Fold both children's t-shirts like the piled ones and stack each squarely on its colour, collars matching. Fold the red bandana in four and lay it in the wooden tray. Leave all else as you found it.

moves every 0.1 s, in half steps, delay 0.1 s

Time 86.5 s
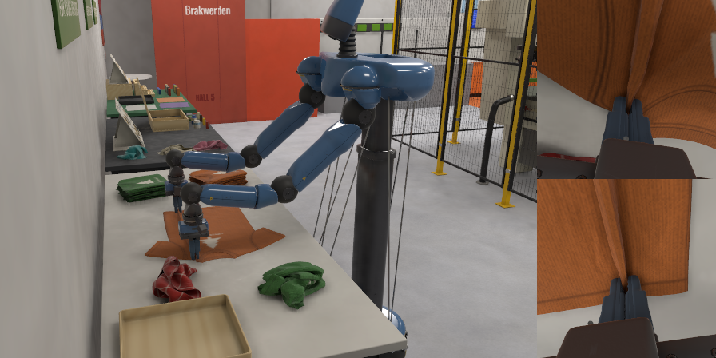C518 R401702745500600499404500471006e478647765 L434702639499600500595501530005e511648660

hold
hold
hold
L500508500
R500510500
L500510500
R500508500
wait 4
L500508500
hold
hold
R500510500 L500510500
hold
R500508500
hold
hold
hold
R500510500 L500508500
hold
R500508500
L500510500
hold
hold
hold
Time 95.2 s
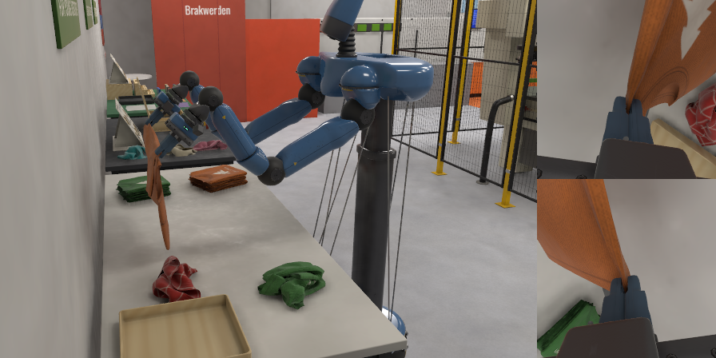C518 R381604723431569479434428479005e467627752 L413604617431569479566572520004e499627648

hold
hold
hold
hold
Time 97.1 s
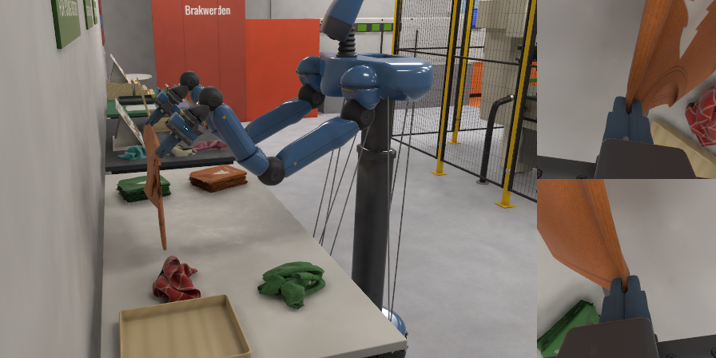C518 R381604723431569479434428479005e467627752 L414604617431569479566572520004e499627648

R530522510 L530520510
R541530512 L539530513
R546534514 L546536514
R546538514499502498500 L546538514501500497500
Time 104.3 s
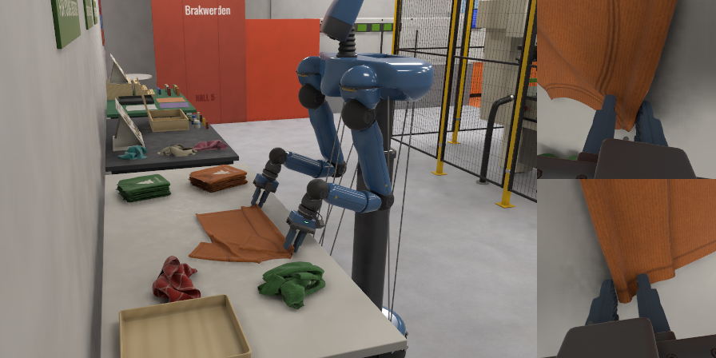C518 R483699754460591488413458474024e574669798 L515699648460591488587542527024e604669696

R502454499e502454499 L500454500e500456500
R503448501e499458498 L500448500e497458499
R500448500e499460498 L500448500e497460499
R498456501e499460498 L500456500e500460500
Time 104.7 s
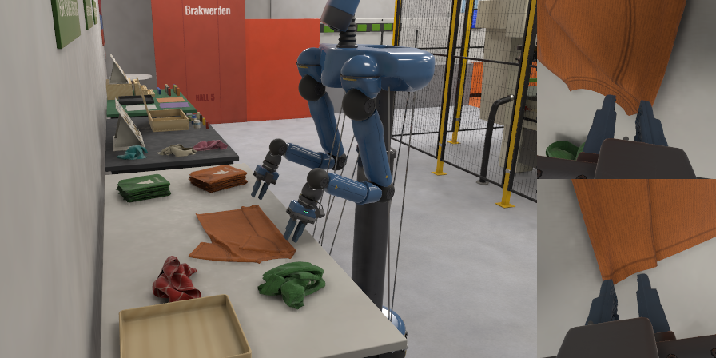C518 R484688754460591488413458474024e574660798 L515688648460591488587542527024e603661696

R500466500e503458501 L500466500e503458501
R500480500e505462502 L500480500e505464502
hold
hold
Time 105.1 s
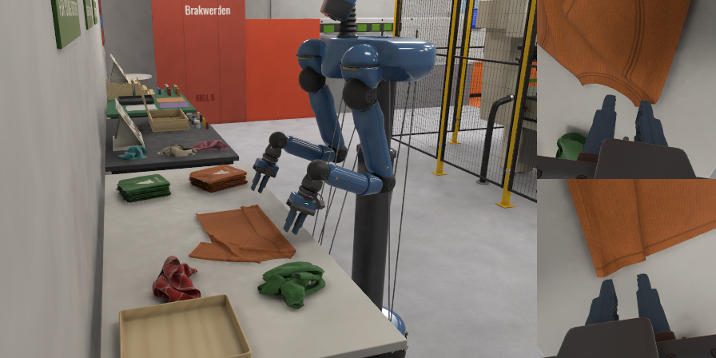C518 R484682754460591488413458474024e574652798 L515682648460591488587542527024e604652696

hold
hold
hold
R492498497 L489498500501500497500
R481496495501500497506 L474498499500500496506
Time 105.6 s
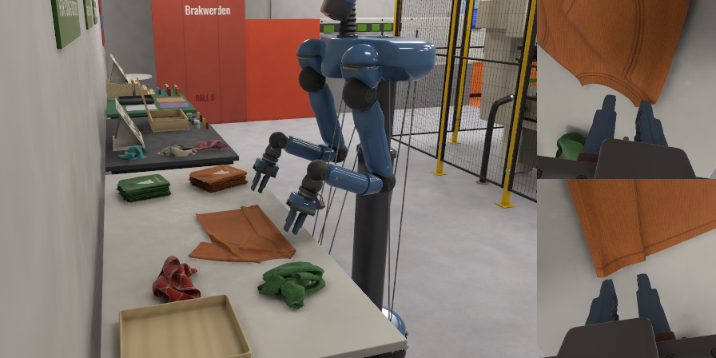C518 R484682754460591488413458474024e574651798 L515682648460591488587542527024e604652696

R463496488502498493500 L452498497502498493500
R449498483503498490511 L432498496505498490511
R439498481503500490500 L421498494506500487500
R439498481503500490507 L417498496503500486504
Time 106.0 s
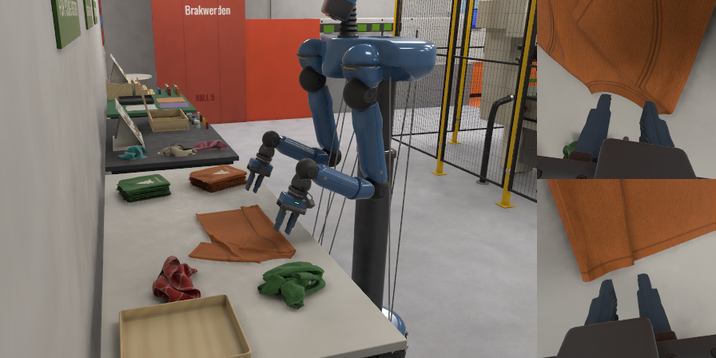C518 R476682752464593489412462472032e564655792 L506682648465593489588537528035e593656687

R442498482505498490500 L418498499503500486500
R442498482505498490505 L421498501506500487505
R441498480503500490500 L422498498504498488500
R443500479503500490500 L419498497504498488500
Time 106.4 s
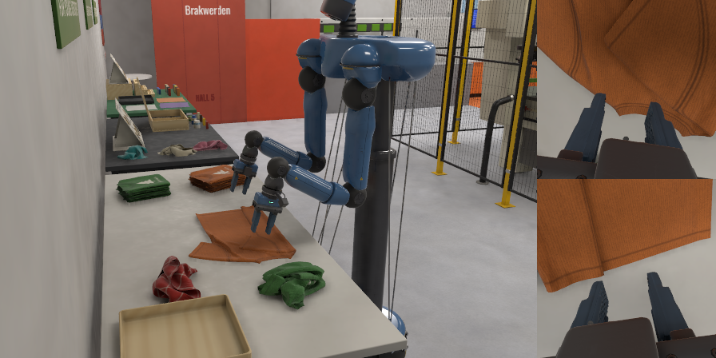C518 R463682747471595491409470471044e546659782 L488682647475596492592526529044e571659676

R442502477503500490500 L418500498505500490500
R439504476505500490500 L416504498503500490500
R439508476504500488500 L415508501503500490500
R439510474502500489500 L413510502503500492500
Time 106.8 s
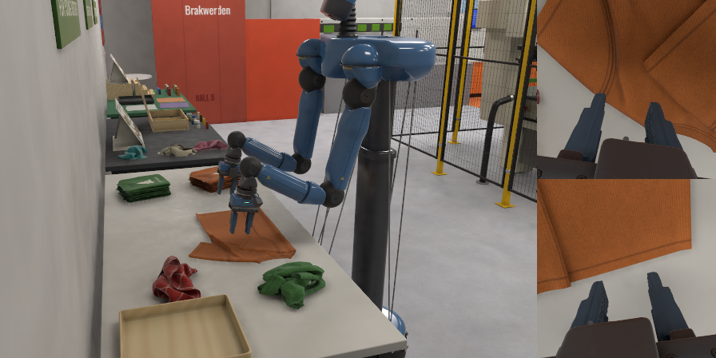C518 R450682742479598494407478470044e529657775 L470682647484598494594517531044e550655671

R439514476503500490500 L415512503503500492500
R441518476505500490500 L417516502503500492500
R448522477504500488500 L422520498503500492500
R453524479502500489500 L426524498503500492500
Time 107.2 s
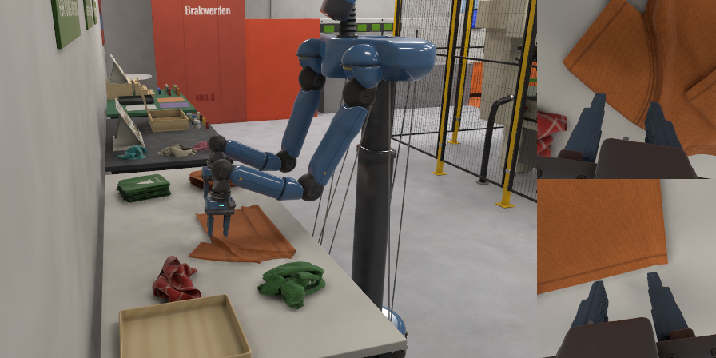C518 R437686737488599496406488469044e513653768 L451685647491600497595509531044e531647667

R462530485502500489500 L437530497502500493500
R472534489505500490500 L448536494502500493500
R483530494503500492500 L466534496502500493500
R492522495500500496500 L481526496
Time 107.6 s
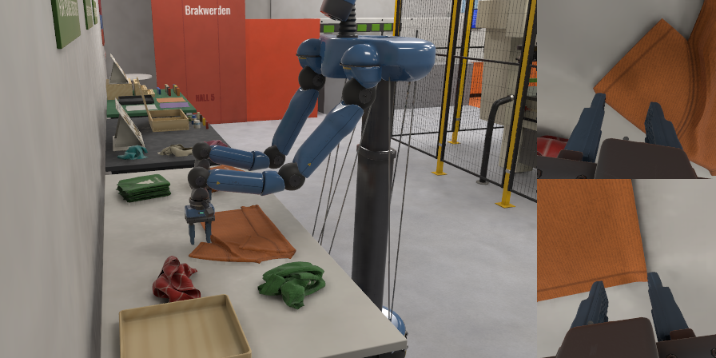C518 R428693733498600499405498469044e502647764 L436692646498600499595502531044e516636664

R497510499 L495514498500500500500
hold
hold
hold
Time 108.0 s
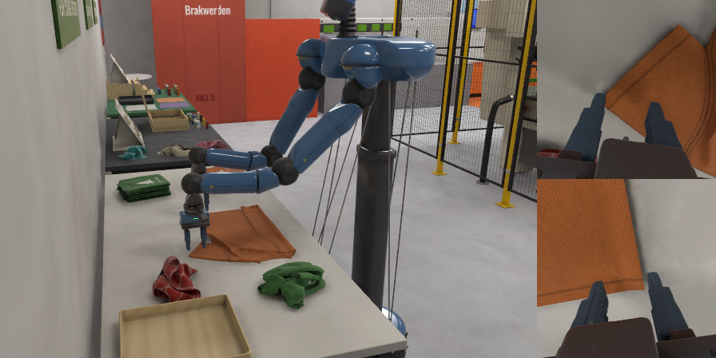C518 R427696733500600500405500469044e500646763 L434696646500600500595500531044e512632664

R503508501 L500508500
R507514502 L501514497
R510516503 L504516499
R508516503 L506516498
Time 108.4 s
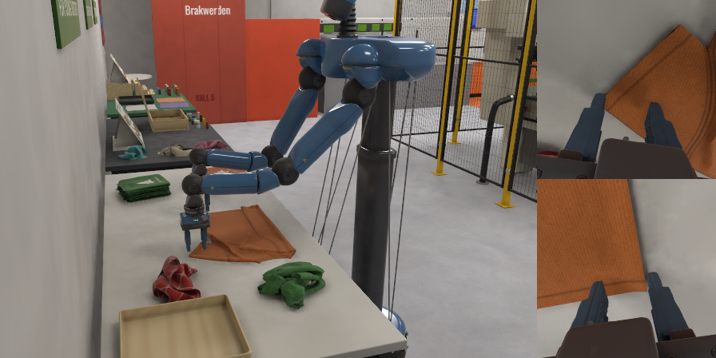C518 R427697733500600499405500469044e501647764 L434697646500600500595500531044e512632664

R508516505502500499500 L504516499
R508514505 L504514499
R505508502 L502508499
hold
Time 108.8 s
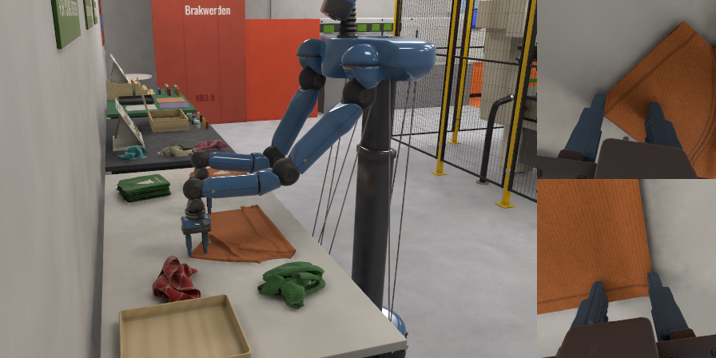C518 R429701734500600500405500469044e503648764 L435701645500600500595500531044e512633663

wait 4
R502498499
hold
hold
R500500500
hold
R500500500 L500502500
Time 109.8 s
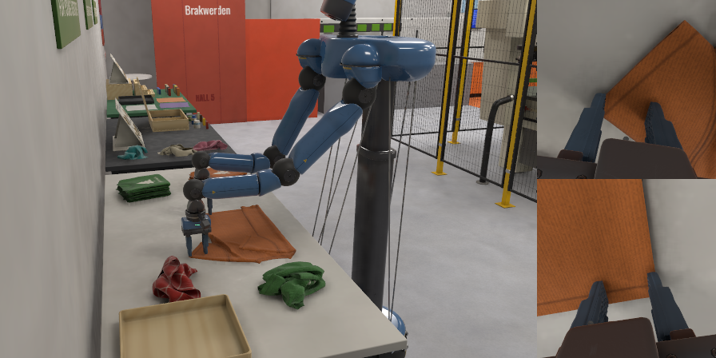C518 R429701734500600500405500469044e503648764 L435701645500600500595500531044e513633663

R500504500 L500504500
R500506500 L500506500
R500506500 L502508499
R500506500 L502508499
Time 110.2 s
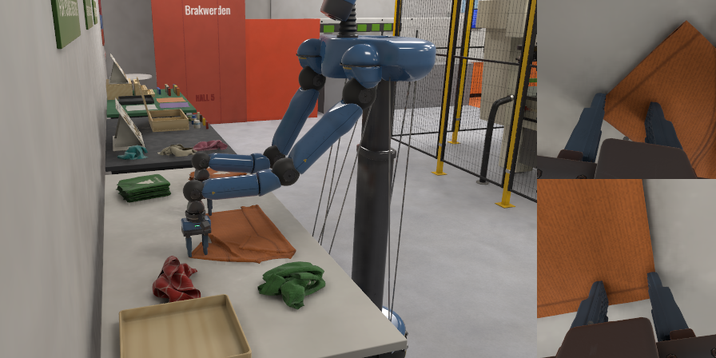C518 R429702734500600500405500469044e503648764 L435702645500600500595500531044e512633663

R500506500 L502510499
R500506500 L502510499502502499500
R500508500
R500508500500500500493 L502508499500500500492
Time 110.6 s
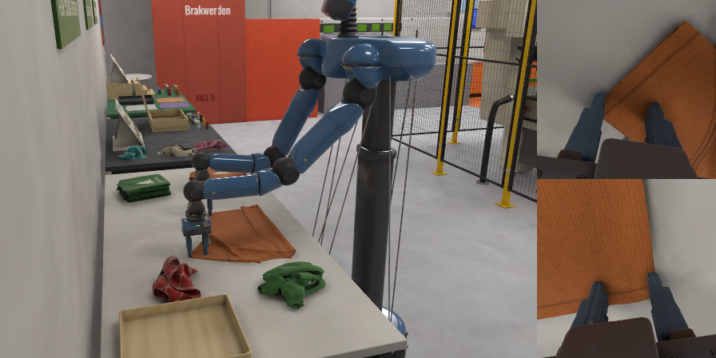C518 R429702734500600500405500469044e503648764 L435702645499600500595500530044e512632663

hold
R500508500499500498493
hold
L501510502
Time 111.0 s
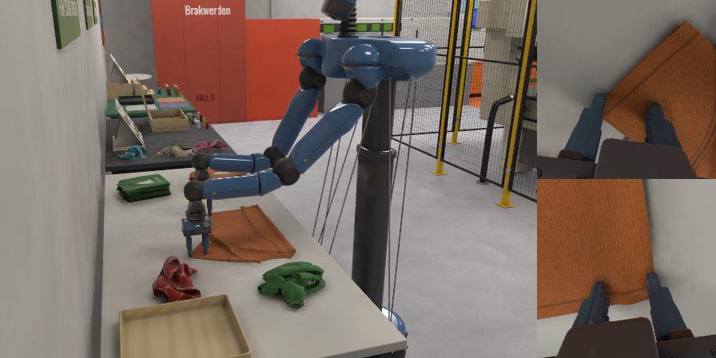C518 R429702734500600500405500469037e503648764 L435702645499600500595501531044e512633663

hold
hold
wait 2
L502508499
R500508500500500500493 L502508499499500498494
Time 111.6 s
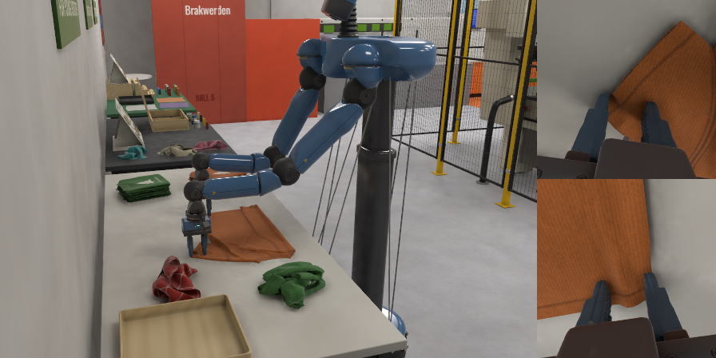C518 R429702734500600500405500469037e503648764 L435702645499600500595501531037e512632663

L500510500
hold
hold
R500508500500498500494 L500508500502500499494
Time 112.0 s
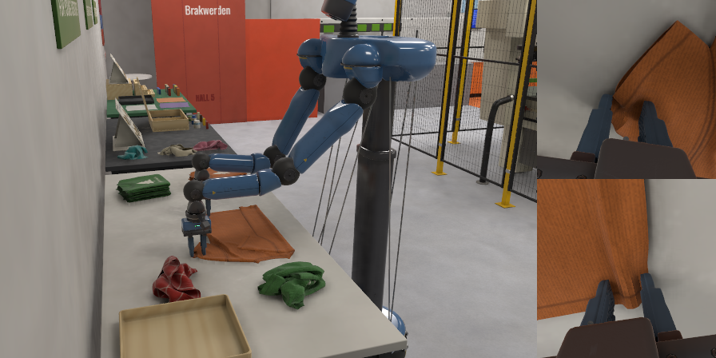C518 R429702734500600500405500469031e503648764 L435702645500600500595500531031e512632663

hold
hold
hold
R500508500500500500494 L500510500500500500494
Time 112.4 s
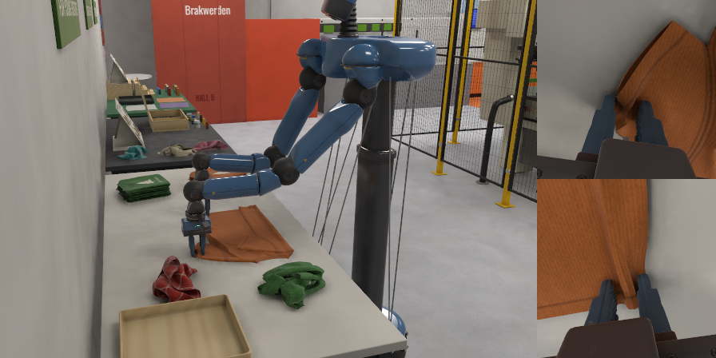C518 R429702734500600500405500469025e503648764 L435702645500600500595500531025e512632663

hold
L502508499
R500510500
R500510500499500498493 L500510500499500498493
R500508500
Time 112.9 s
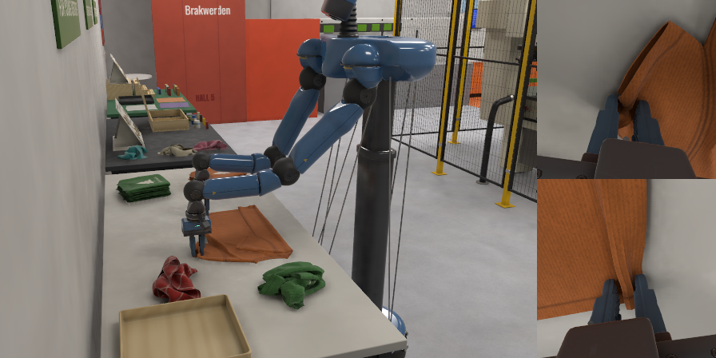C518 R429703734499600500405499469019e503648764 L435702645499600500595501531020e512632663

hold
hold
R500510500500500500493 L503508501500500500493
R500510500500500500493 L503508501500500500493
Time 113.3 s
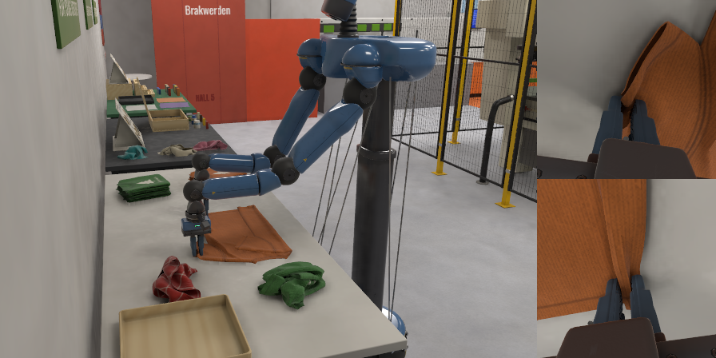C518 R429702734500600500405500469007e503648764 L435702645500600500595500531007e512632663

R502508499
L500510500
hold
hold
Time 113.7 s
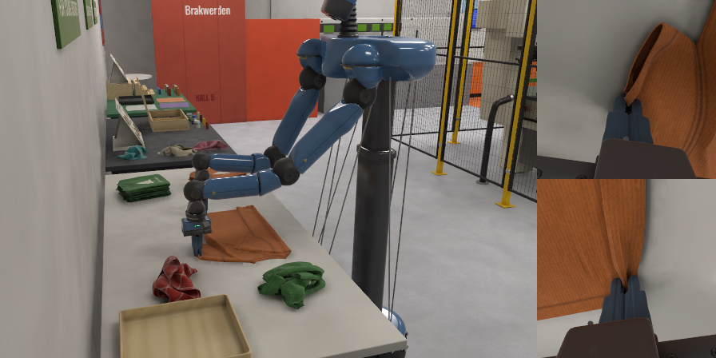C518 R429702734499600500405499469005e503648764 L435702645499600500595501531004e512633663

hold
L500508500
hold
hold
hold
R500506500
hold
R500508500
hold
hold
hold
L500510500
hold
L500508500
hold
R500510500
hold
R500508500
L500510500
hold
hold
L500508500
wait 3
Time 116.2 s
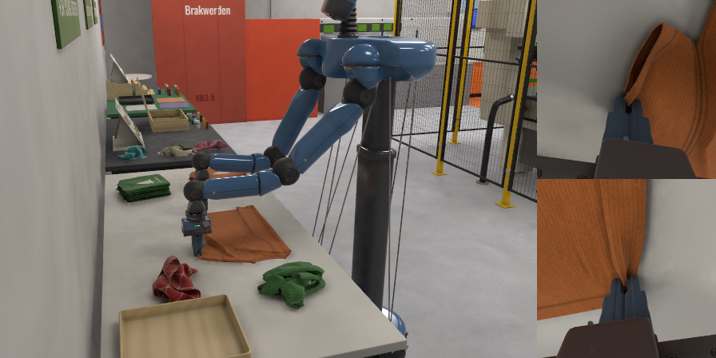C518 R429702734500600500405499469005e503648764 L435702645499600500595501531004e512632663

hold
L500510500
hold
hold
L500508500
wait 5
L500510500
hold
hold
L500508500
hold
hold
hold
hold
L500510500
hold
hold
L500508500
hold
hold
hold
R502504499 L503500501
R502500499 L504492500
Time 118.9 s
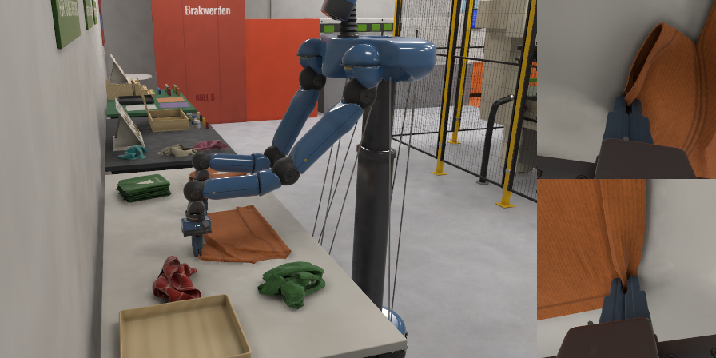C518 R429702734500600500405500469005e503648764 L435702645499600500595501531004e512632663

R502496499501502502500 L505482502501500502500
R503492501500502504500 L510472503500500504500
R505488502497500508500 L517464504498500507500
R508486503495500510500 L523456508497500510500
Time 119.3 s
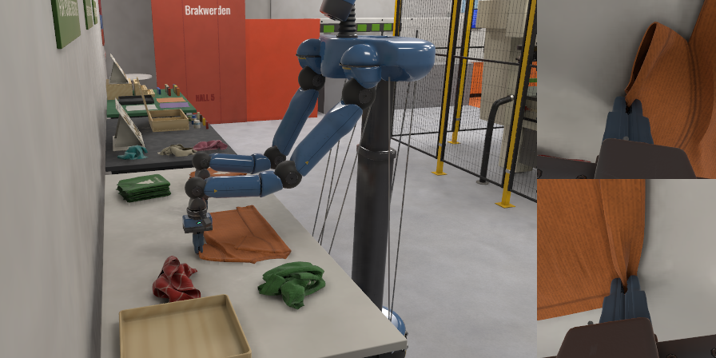C518 R429702734498600500405498470005e504649765 L436699646498600500595502531004e515636664

R508486503496500512500 L530452510497500510500
R508486503498500511500 L537452512497500510500
R510486503498500511500 L542454514497500510500
R510486503495500510500 L546458514497500510500
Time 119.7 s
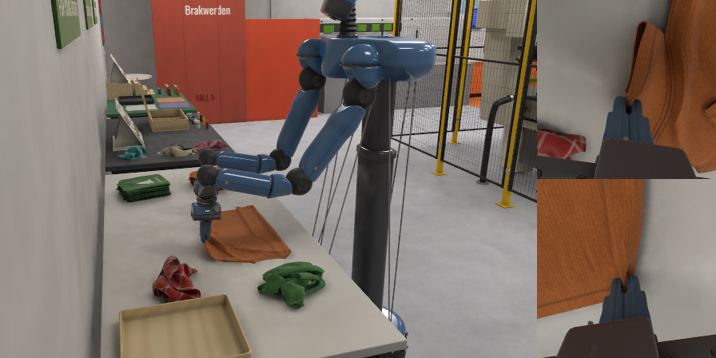C518 R431698734490599497405489470005e510651767 L443688648490599498595510531004e525643667

R510486503495500510500 L549462515495500510500
R512488504496500512500 L554468518495500510500
R515492505496500512500 L557474519497500510500
R513492506496500512500 L557480519497500510500
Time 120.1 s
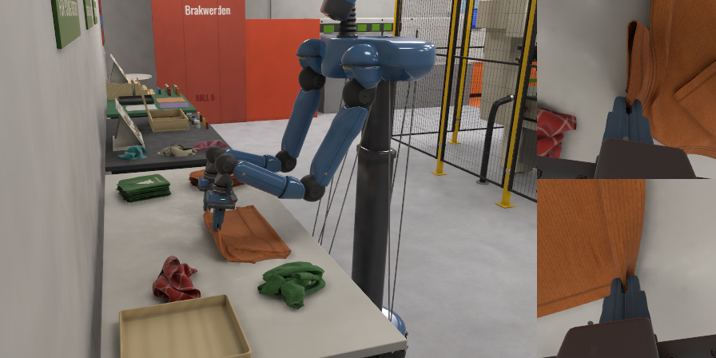C518 R433696735481598494407480470005e516654769 L453680651482598495593519530004e537650670

R512494504498500511500 L558486518497500510500
R514496503498500511500 L558494518497500510500
R514498503496500512500 L559502520495500510500
R512500504496500512500 L559508520495500510500
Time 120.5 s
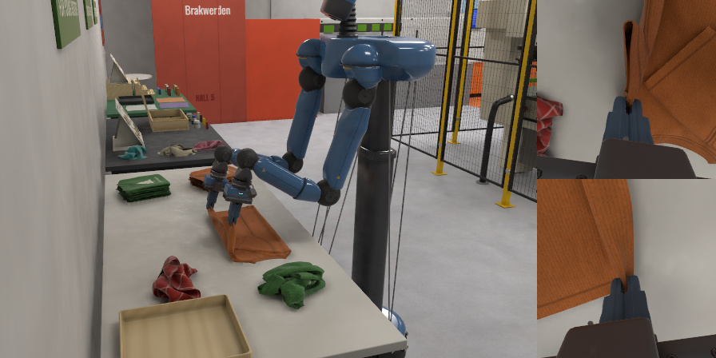C518 R436694736473596492409471471005e524656772 L466676655474596492592527530004e552656673

R512502504495500510500 L557514519497500510500
R512504504495500510500 L554520518498500511500
R512506504496500512500 L549528515498500511500
R512506504496500512500 L546534514495500510500
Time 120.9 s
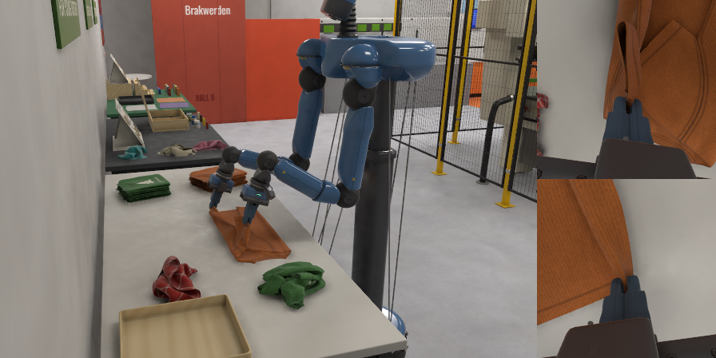C518 R439695737465593489412463472005e531658775 L479679659466594490589535529004e570659677

R510508503496500512500 L544538513495500510500
R508510503496500512500 L540542515497500510500
R508512503497500510500 L532544511497500510500
R507510502497500510500 L524540508497500510500
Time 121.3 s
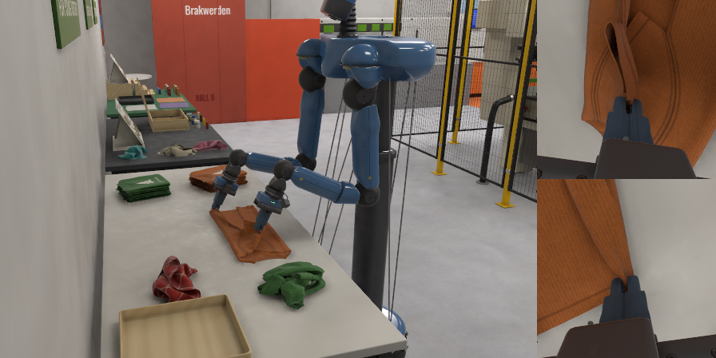C518 R441696737456589486415454473005e538659779 L488688663459590487586543528004e588658679

R504508500497500510500 L517534506497500508500
R503508501498500507500 L512528504498500507500
L507520502500500504500
R500504500499500503500 L504512500
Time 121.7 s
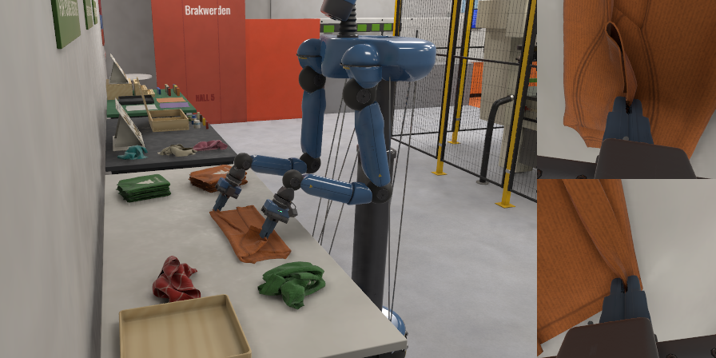C518 R442698738451586485419448474005e543659781 L492695664453587485583549527004e598656680

hold
hold
hold
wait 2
R503498503 L500502500
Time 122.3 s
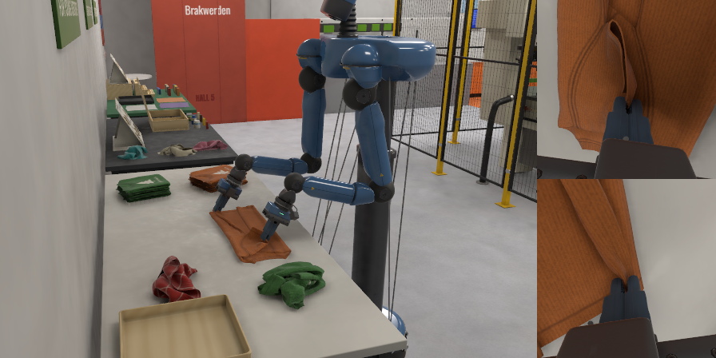C518 R442699738450585484419447474005e543659781 L493697664453587485583549527004e599655680

R508498503 L498502501
R510498503 L498502501
R510498503500500500519 L497502499500500500520
hold
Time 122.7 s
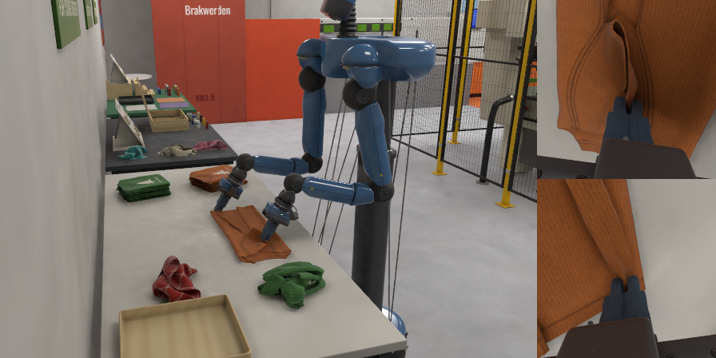C518 R444698738450585484419447474005e545659782 L492697664453587485583549527004e599655680

hold
hold
hold
hold
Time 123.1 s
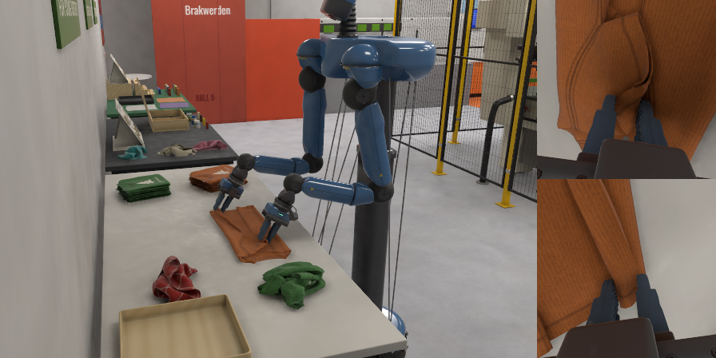C518 R444699739450585484419447474024e545659782 L492697664453587485583549527024e599655680

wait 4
R500498500500500500503 L502498499500500500503
R505494502 L504494500
R510488503 L506488504
R515482505 L510482505
R517478506 L515478505500500500503
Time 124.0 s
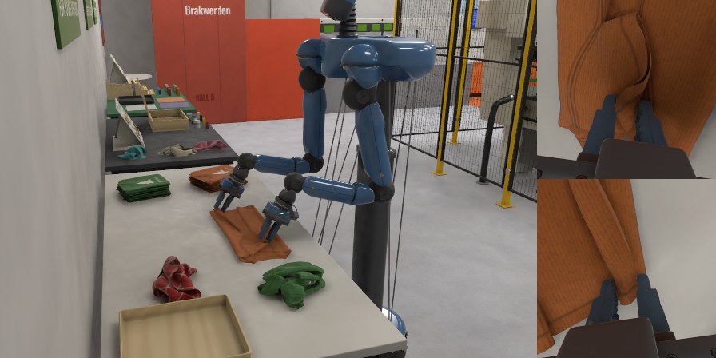C518 R445697739450585484419447474024e546659782 L493696664453587485583549527024e600655680

R523472508 L517470506498500501503
R528468511 L520464507500500500503
R530464512 L523462508
R530464512 L523462508500500500500
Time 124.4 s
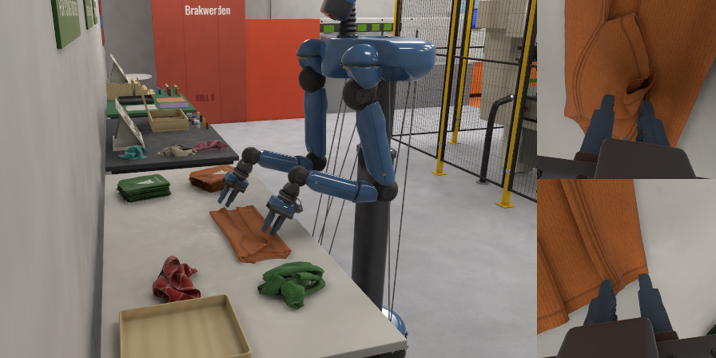C518 R450691741450585484419447474027e550658784 L497690665453587485583550527027e603654680

R527466509 L520464507
R522472507 L515472505
R513486506 L508484503
hold
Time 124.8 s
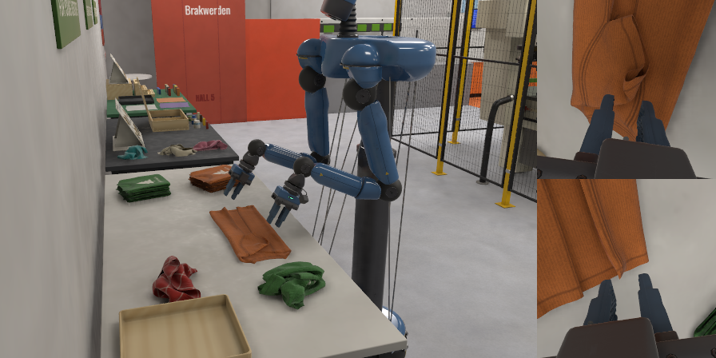C518 R456684743449585484419447474027e554658786 L501682667453587485583550527027e606653679

hold
hold
hold
R494500496500500500473 L492500497500500500473
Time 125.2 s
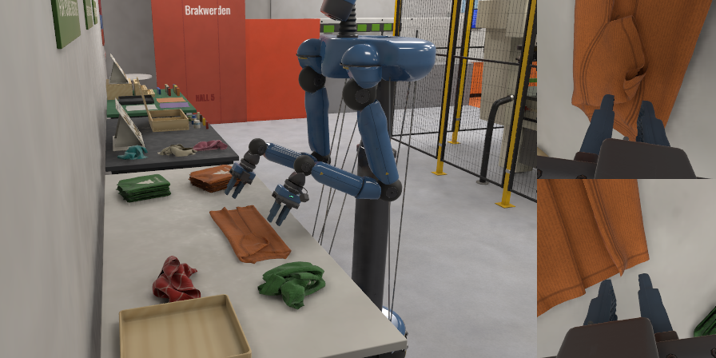C518 R456684743450585484419447474027e554658787 L501682667453587485583549527027e606653679

R486500491 L482502492
R473504485501498497500 L469506486
R464510480 L457510482501500497500
R463512478501500497500 L455514483
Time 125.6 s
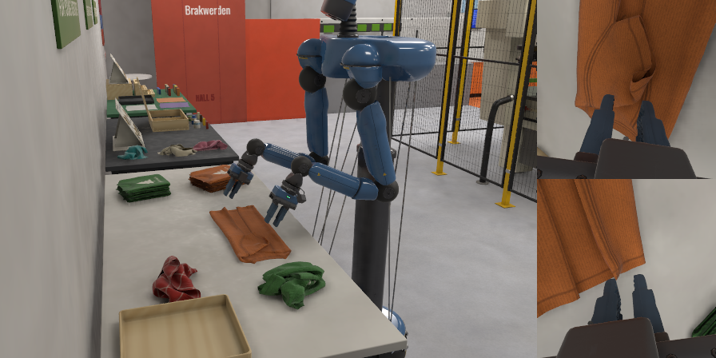C518 R453684741450585484419448473010e550658785 L498682666453587485583550527022e601655680

R467514481501500497500 L462516485501500497500
R475514484501500497500 L474518489
R481518490499500498500 L484520493499500498500
R484524493 L492528497
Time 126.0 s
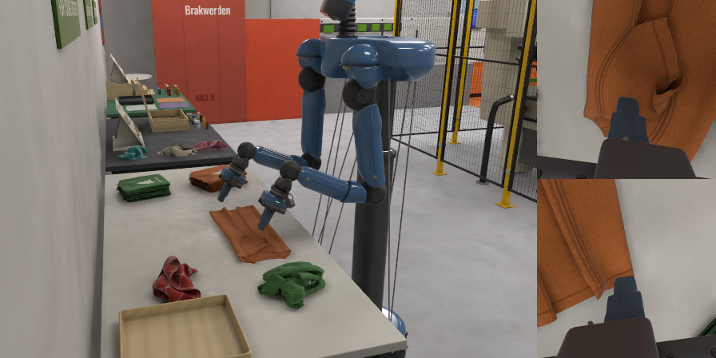C518 R446687737452587485418450473000e543659781 L489686662455588486584547527000e592657680

R488530496 L495534498
R490532497 L496536500
R493532498 L497534499
R497526499 L502528499
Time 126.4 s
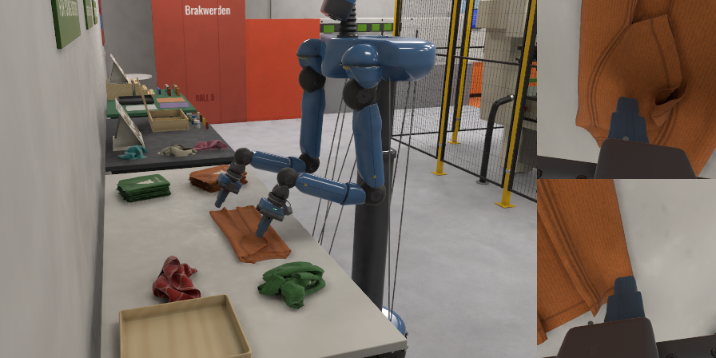C518 R443694736453587484418450473000e541659780 L487693662455588485584547527000e592657680

R504518500 L508520503
R515512505 L520512507
R523508508 L532508511
R524504508 L535504512
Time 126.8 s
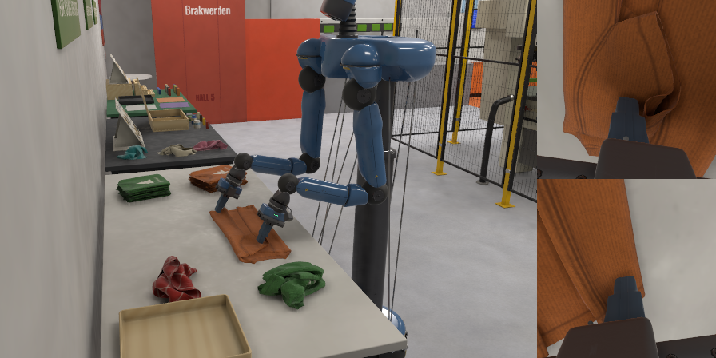C518 R444698736453587484418450473000e543659781 L489698662455588485584547527000e594656680

R522502507 L530500512
R520502507 L527500509
R518500508 L526500507
R518500508 L527500509
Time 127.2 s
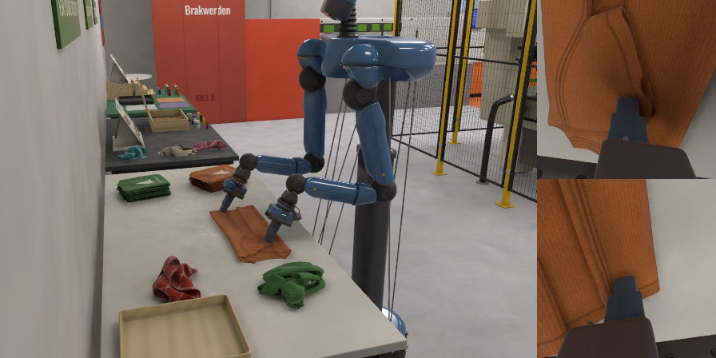C518 R449699738452587484418450473000e547659783 L496698665455588485584547527000e602654680

R519500505 L525500510
R519500505 L525500510
R519502505 L524500508
R519500505 L524500508
